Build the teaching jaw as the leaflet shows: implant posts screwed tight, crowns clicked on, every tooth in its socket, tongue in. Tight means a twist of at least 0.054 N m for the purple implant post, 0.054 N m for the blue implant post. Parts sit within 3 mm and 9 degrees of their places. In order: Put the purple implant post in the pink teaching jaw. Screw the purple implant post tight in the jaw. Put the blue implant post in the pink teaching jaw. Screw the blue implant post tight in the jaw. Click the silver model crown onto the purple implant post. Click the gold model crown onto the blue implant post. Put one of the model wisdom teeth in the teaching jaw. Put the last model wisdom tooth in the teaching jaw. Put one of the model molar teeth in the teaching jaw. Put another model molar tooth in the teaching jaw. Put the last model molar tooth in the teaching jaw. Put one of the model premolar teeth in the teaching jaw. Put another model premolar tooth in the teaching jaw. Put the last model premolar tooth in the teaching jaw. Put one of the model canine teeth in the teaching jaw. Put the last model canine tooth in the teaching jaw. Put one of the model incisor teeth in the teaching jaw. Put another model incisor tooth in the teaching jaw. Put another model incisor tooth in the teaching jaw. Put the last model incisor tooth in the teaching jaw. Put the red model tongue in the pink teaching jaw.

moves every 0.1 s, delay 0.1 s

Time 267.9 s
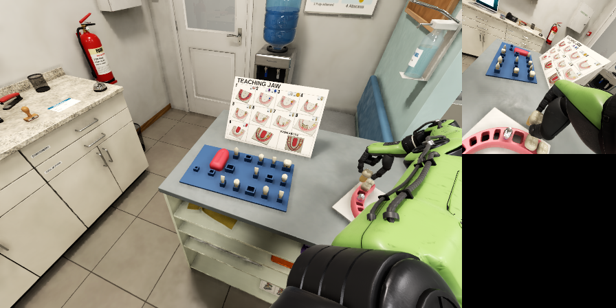C542 R616634375489599490433500574016t516523625i516564626m507544568r490541561e593567315 E458542

B499500499
B490500490
B475501474
R504499496 B463501461
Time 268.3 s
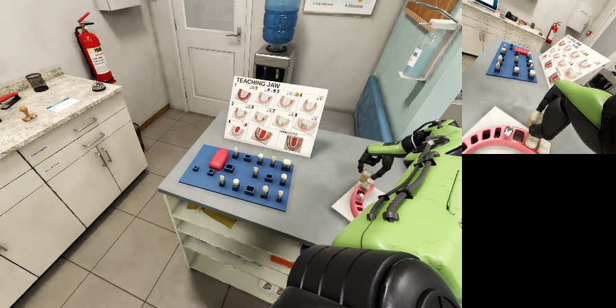C542 R617634374490599489433501574016t516523625i516564626m507544568r490541561e597567310 E458542

B459501458
B465501464
B479500478
hold
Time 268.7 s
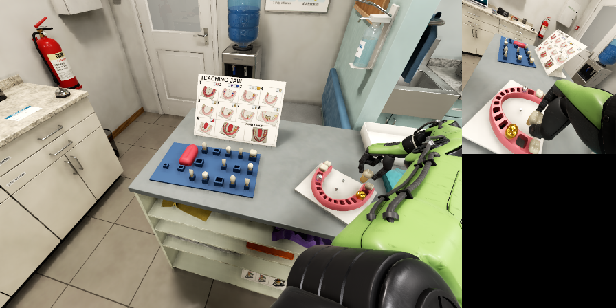C542 R616634375489599490433500574016t516523625i516564626m507544568r490541561e591568316 E458542

R492500506
hold
hold
hold
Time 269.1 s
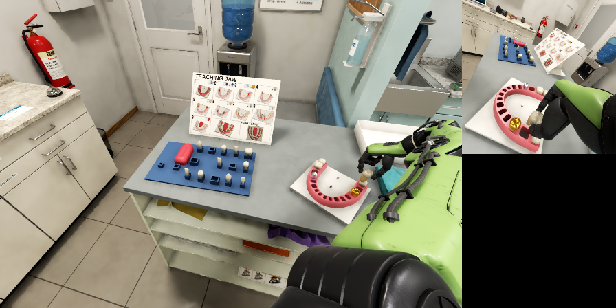C542 R617634374489599489433501574016t516523625i516564626m507544568r490541561e594567314 E458542

hold
hold
R498501501
R500510500499500497500
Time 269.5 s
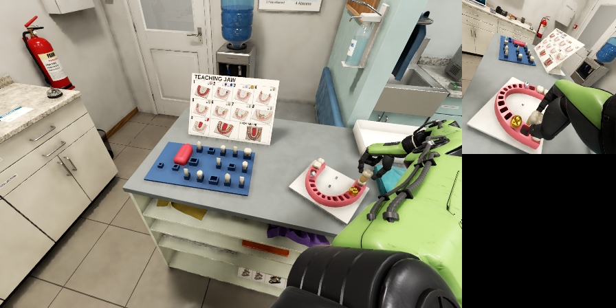C542 R617634374489599490433500574016t516523625i516564626m507544568r490541561e593568315 E458542

R502519498499499494500
R500521499500499494500
R499519500501500496500
R499511500501500498500
